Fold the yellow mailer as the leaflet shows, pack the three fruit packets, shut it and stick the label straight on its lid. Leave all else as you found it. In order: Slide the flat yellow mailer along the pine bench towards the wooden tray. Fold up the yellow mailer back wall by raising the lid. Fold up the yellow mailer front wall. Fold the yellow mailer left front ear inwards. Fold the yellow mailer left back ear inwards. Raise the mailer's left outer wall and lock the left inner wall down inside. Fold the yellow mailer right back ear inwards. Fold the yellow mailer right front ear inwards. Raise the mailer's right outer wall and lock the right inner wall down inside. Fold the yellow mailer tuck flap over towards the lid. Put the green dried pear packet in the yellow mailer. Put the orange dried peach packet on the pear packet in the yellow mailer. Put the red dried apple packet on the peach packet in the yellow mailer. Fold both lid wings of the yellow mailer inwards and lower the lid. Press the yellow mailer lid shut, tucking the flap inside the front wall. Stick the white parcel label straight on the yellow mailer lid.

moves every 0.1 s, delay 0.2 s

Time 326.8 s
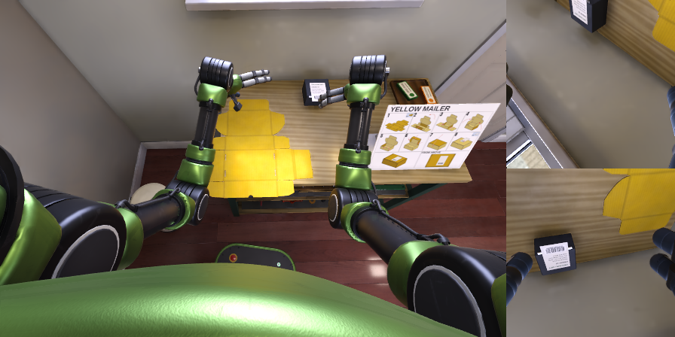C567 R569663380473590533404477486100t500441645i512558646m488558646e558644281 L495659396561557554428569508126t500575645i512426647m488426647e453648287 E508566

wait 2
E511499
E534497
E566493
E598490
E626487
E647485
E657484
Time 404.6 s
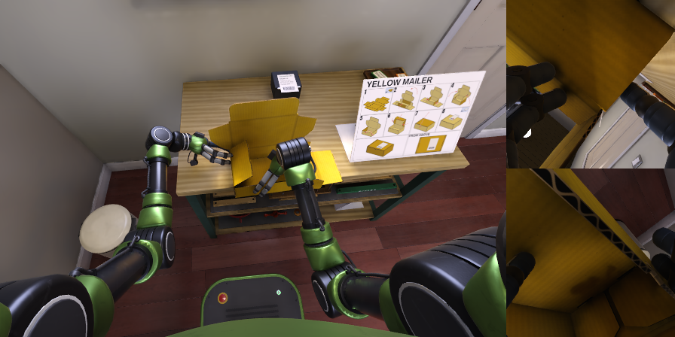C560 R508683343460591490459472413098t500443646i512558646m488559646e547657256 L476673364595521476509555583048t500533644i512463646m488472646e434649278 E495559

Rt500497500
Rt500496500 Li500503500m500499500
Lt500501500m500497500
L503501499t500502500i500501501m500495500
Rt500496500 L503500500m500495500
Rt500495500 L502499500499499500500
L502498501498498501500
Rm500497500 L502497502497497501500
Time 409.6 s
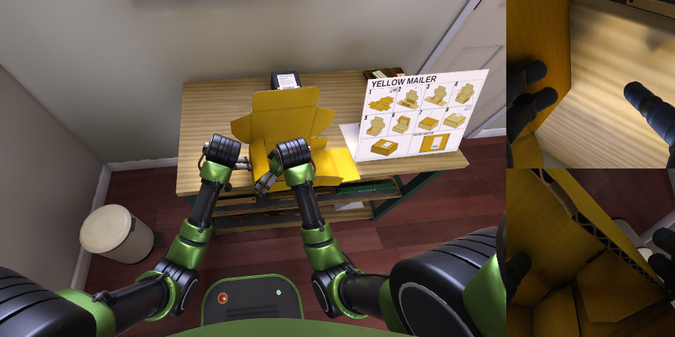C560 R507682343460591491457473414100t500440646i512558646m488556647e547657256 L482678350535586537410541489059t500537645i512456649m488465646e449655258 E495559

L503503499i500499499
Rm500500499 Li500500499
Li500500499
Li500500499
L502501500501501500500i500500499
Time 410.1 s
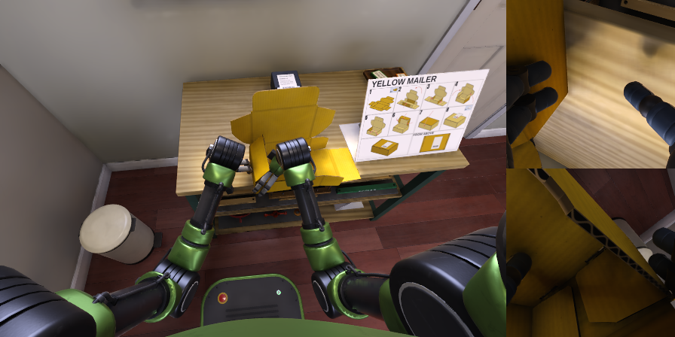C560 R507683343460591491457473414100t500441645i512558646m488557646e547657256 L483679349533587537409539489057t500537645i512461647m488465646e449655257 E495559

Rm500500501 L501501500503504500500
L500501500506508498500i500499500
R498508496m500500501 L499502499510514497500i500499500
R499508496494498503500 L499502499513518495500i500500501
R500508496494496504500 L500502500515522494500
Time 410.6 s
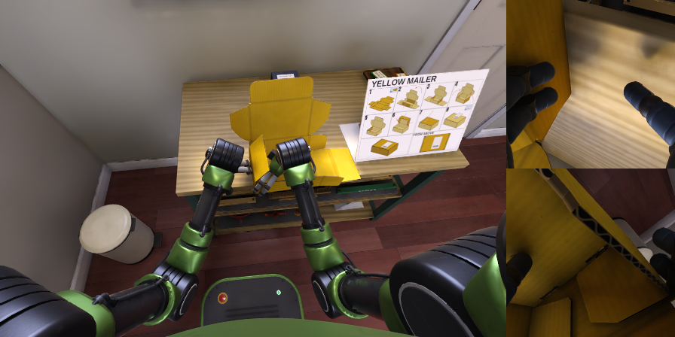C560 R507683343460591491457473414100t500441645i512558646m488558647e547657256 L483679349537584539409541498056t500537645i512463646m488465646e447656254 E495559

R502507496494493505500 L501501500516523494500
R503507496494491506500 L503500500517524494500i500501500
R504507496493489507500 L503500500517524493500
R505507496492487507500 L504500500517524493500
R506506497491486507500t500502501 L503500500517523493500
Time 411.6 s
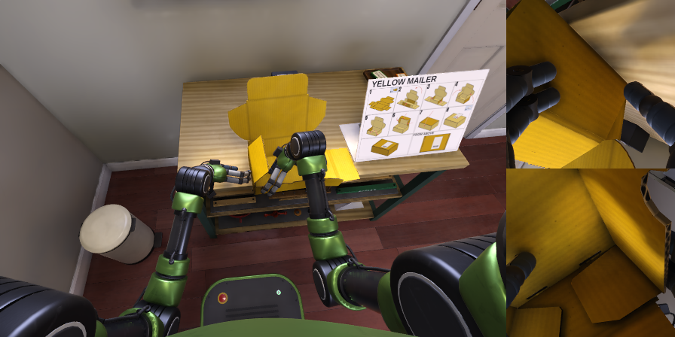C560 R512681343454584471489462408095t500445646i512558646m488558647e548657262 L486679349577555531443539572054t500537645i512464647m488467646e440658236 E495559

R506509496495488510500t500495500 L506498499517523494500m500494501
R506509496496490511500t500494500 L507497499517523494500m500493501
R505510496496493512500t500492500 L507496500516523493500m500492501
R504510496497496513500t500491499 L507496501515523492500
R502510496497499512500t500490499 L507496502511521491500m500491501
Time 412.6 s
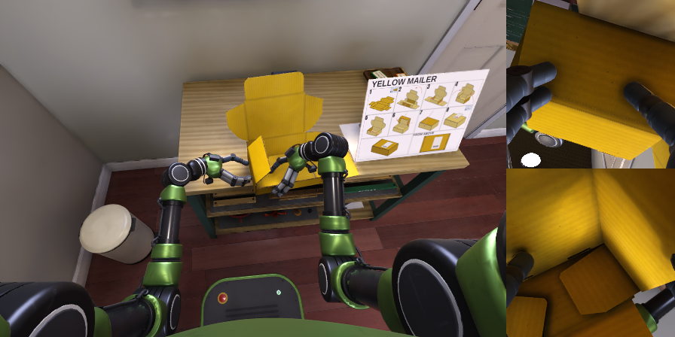C560 R515682343437570467511465407100t500441646i512558646m488558647e551657261 L490676349596529499493525597058t500537645i512464647m488459647e440657247 E495559

R499509496t500493499 L501494503475496486500t500489498i500509498m500511498
R499509497494500499500 L501495503474494487500t500505501i500497500m500502500
L501495503474491488500t500510502
Rt500496499 L501495504475490489500t500512502
L502495504475488490500t500509501
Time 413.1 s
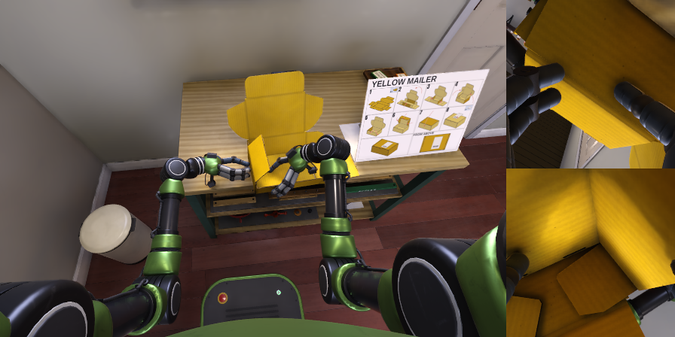C560 R515682343435568467511466407102t500438645i512558646m488558647e551657261 L490673351600509498497556583048t500532645i512467646m488466646e440657251 E495559

Rt500497500 L503495505475487491500t500507501
L503496505475486493500
Rt500498500 L503496505475485493500
Rt500498500 L503496505474485494500
L503496506474486493500
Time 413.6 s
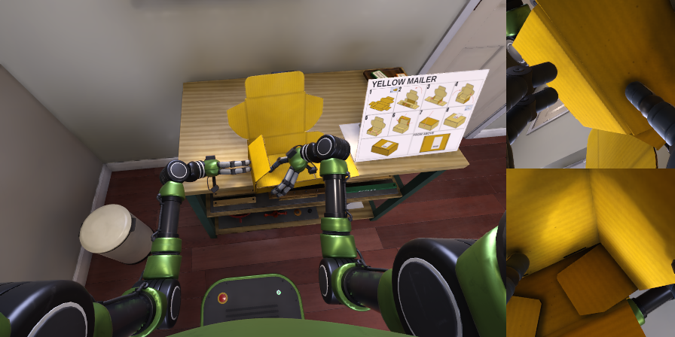C560 R515682343435568467511466407102t500439645i512558646m488558647e551657261 L491671353599499515492581558057t500539646i512465646m488465646e440657248 E495559

Rt500498500 L502497506474486493500t500501500
Rt500499500 L502497506474487493500
Rt500499501 L502498506475487494500t500499500
Rt500499501 L502498506475488494500
Rt500499501 L502499506478489495500t500498500
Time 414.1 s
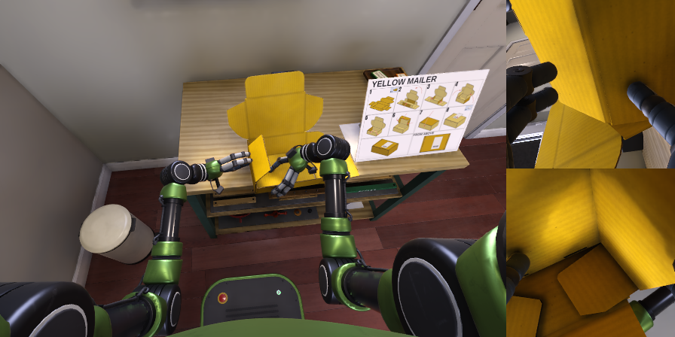C560 R515682343435569467511466407101t500439645i512558646m488558647e551657261 L491669356594499534492597524058t500540646i512465646m488465646e440657246 E495559

L502499505483492496500
Rt500499500 L502499503489494497500t500497499
L502499501494497498500
Rt500499500 Lt500497500
Rt500500501 Lt500496500
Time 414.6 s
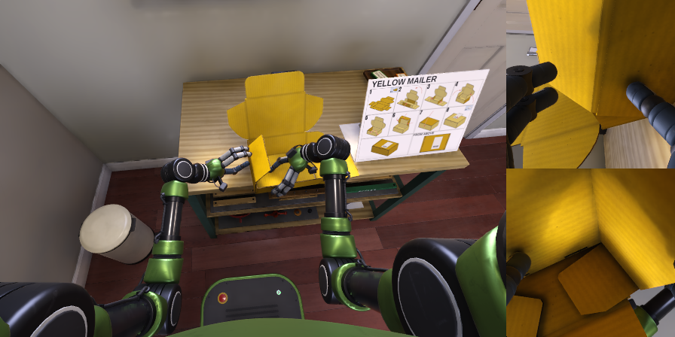C560 R515682343435569467511466407101t500440645i512558646m488558647e551657261 L490669358589504545495600501057t500539645i512465646m488465646e440657247 E495559

hold
Lt500496500
Ri500491500m500492499 Lt500496500
Ri500479500m500480500
Ri500480500m500481500 Lt500496500
Rm500484500
Rm500480498
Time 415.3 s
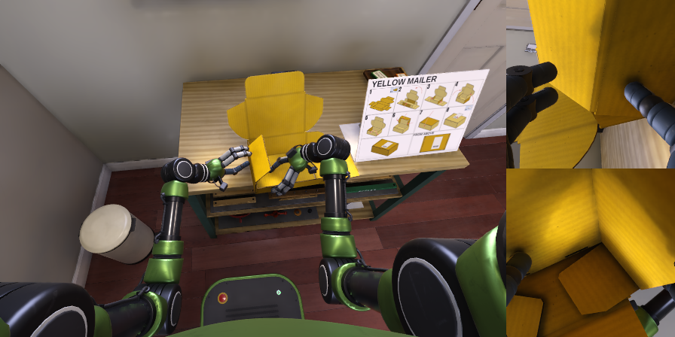C560 R515682343435569468511466407088t500440646i512545647m488547647e551657260 L490669358589504545496600500055t500537645i512465646m488465646e440657247 E495559

Rm500478496
R499509495m500479495
Rm500486496 Lt500496500
Rt500501500m500490498
Rm500496499
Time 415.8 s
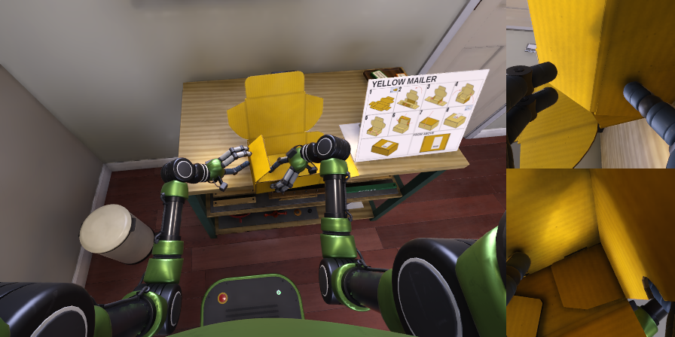C560 R515682343435569468511466406078t500439646i512536647m488530646e551657260 L490669358589504545496600500054t500536645i512465646m488465646e440657247 E495559

hold
hold
Rm500506501 Lt500498500
Rm500510502
Rm500513502
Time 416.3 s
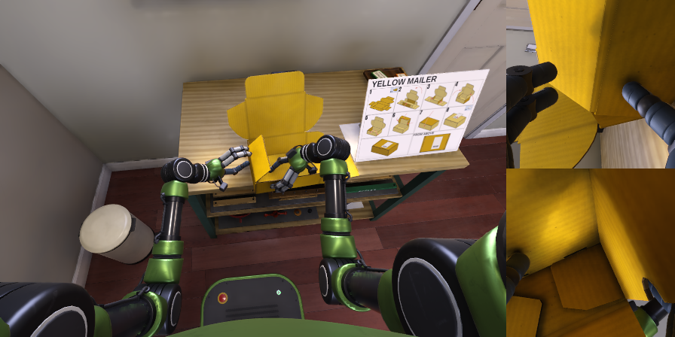C560 R515682343435569468511466407078t500439645i512536647m488533646e551657260 L490669358589504545496600499054t500536645i512465646m488465646e440657247 E495559

Rm500504501 L502496500502500500500t500507500i500492500m500491500
Rm500497499 L503491499504501502500t500518500i500484500m500483500
Rm500494499 L503489498506501503500t500525500i500481500m500481500
Lt500524499
Rm500495499 Lt500517498
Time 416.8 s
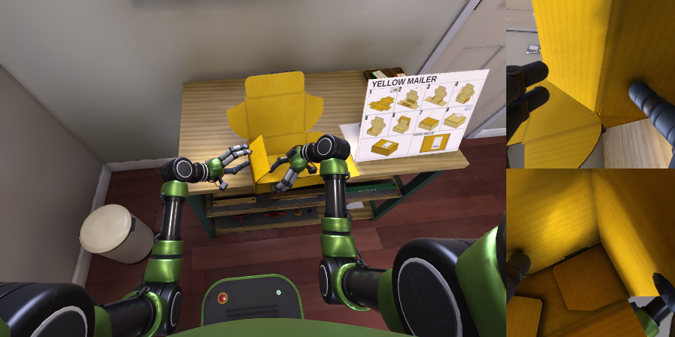C560 R515682343435569467511466407081t500440645i512536647m488539647e551657261 L491667357589504544494600502082t500550646i512451647m488451647e440657247 E495559

Rm500493499 Li500498500
R500500500500500500500m500491499 L500500500500500500500t500503499
Rm500490499 Lt500499500
Lt500497501
Rm500494499 Lt500495501
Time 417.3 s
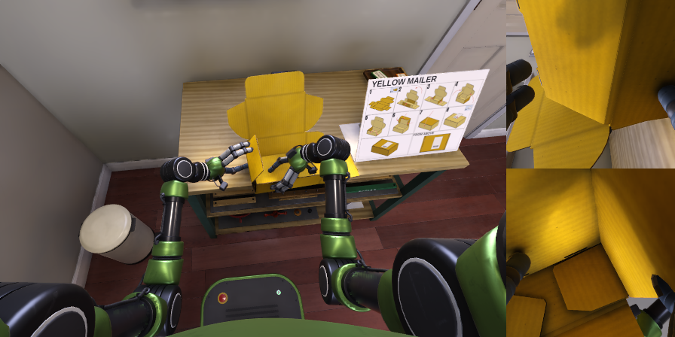C560 R515682342435569469511468406078t500440645i512536647m488534646e551657259 L491666357590505544493600504104t500566644i512445647m488445647e440657246 E495559

Rm500504500 Lt500494501
Rm500510501 Lt500493501
R499503497496499499500m500514501 L502497497505501502500t500493501
R498507494493499498500m500508501 L504494494512502506500t500492501
R498509493492499498500m500499500 L506494492518503510500t500493501
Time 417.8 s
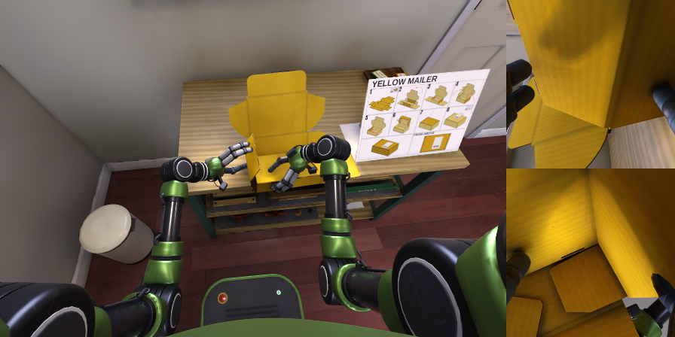C560 R515682342435569467511466407082t500440646i512536647m488542647e551657260 L491666356590505544492599507098t500560645i512445647m488445647e440657245 E495559

Rm500494500 L506497491520503511500t500494501
R500500500500500500500m500492499 L500500501498500499500
Rm500488498 L497501504
Rm500486498
Rm500487498
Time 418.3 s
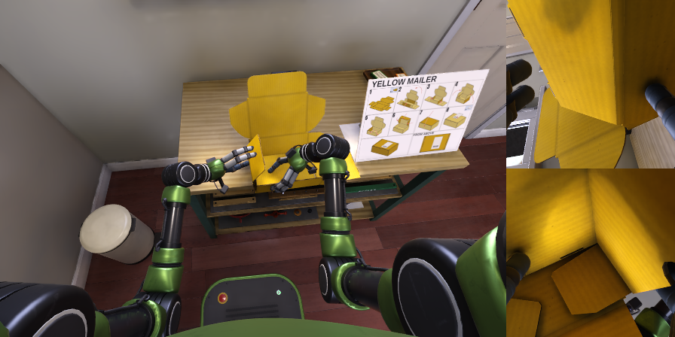C560 R515682342435569467511466407080t500440645i512536647m488537646e551657261 L492665356590506543486598516093t500555646i512445647m488445647e440658244 E495559

Lt500499500
Rm500497500 L501499498
R500503497498500500500m500505502 L503499496506501503500t500501500
R499508495495499499500m500513502 L505500492516502508500
R499510494m500518502 L507500489523503512500
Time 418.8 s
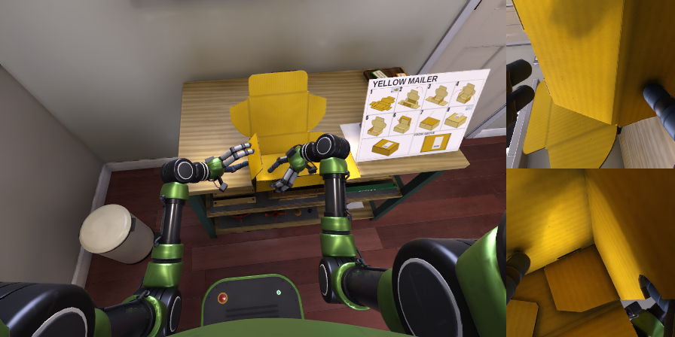C560 R515681342435568466511465407076t500440646i512536647m488530646e551657261 L491665356590505543488598514093t500554646i512445647m488445647e440658244 E495559

R499510494495499499500m500510500 L507502488526503514500t500501500
Rm500499499 L506503491525504515500
Rm500493499 L504503494520504512500
L502502498512503508500
Rm500494499 L501501499
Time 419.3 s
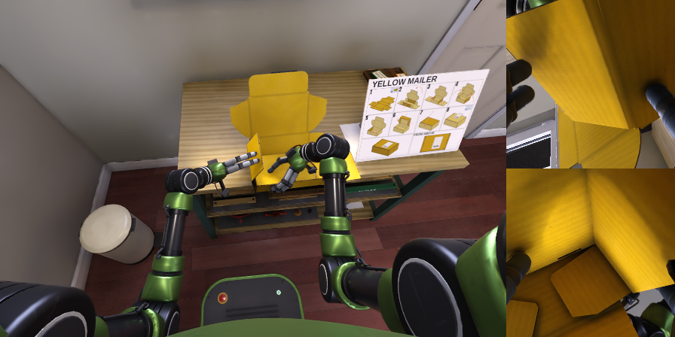C560 R515682343435568466511465407081t500440645i512536647m488541647e551657261 L494666352591508541472585544095t500557646i512445647m488445647e440658237 E495559

Rm500491499
Rm500489499
R500500500500500500500m500489499 L500500500
hold
Rm500496500
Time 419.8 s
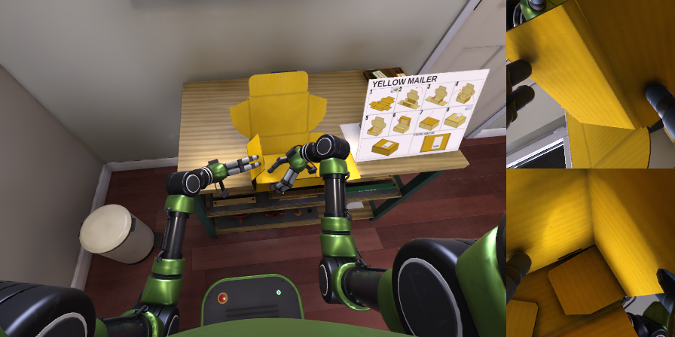C560 R515682342435568467511466407077t500440645i512536647m488532646e551657261 L494666352591510540470582549095t500556646i512445647m488445647e440658236 E495559

Rm500506500
Rm500512500
Rm500516500
R499502498497500500500m500504500 L500500499502501501500
R499506496495499499500m500497500 L501501499505502504500
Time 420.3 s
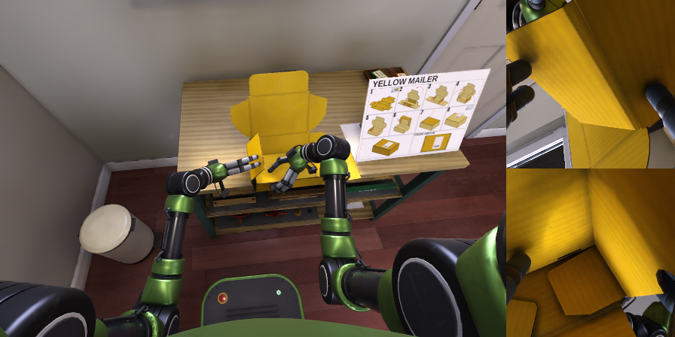C560 R515682342435569467511466407082t500440646i512536647m488541646e551657260 L494666352591510540470582548095t500557646i512445647m488445647e440658235 E495559

R499507495494499499500m500493500 L501501499505502504500
R500500499500500500500 L500500499500500500500
R500500500m500492500
Rm500490500 Lt500500499
Rm500489499 L500499500
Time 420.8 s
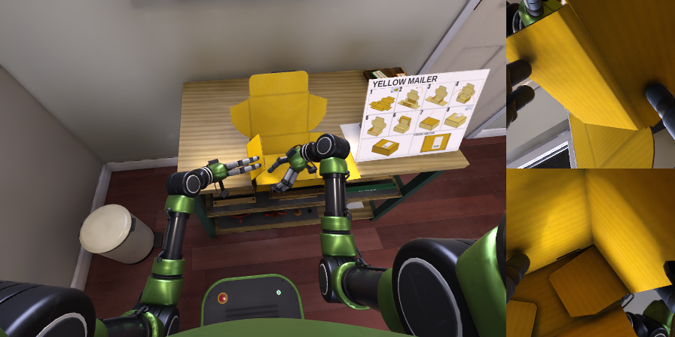C560 R515682342435568467511466407081t500439645i512536647m488538647e551657260 L494667352591510539469581551095t500557646i512445647m488445647e440658235 E495559

Rm500491499
Rm500495499
R500501498498500500500m500501499 L500500500503502503500t500500501
R499506496496500499500m500507500 L500503504509508509500
R499509495495500498500m500512500 L499505508514514515500
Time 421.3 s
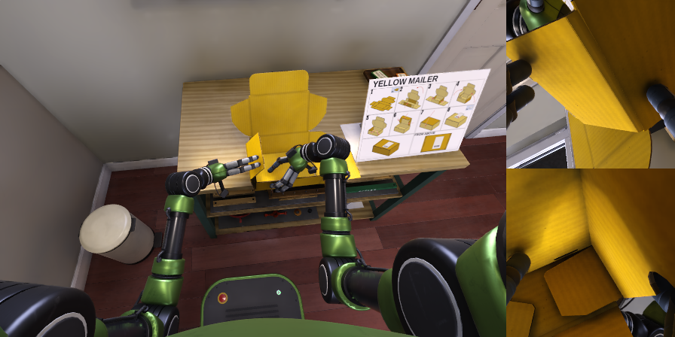C560 R515681342435568466511465407077t500440646i512536647m488531646e551657260 L494667352592511539469580551095t500557645i512444647m488445647e440658236 E495559

R499510494495499498500m500508500 L499506512513517519500
Rm500501500 L498506515508517520500t500499500
Rm500497500 L498504517503514519500
L498502513500509513500
R499509495m500496500
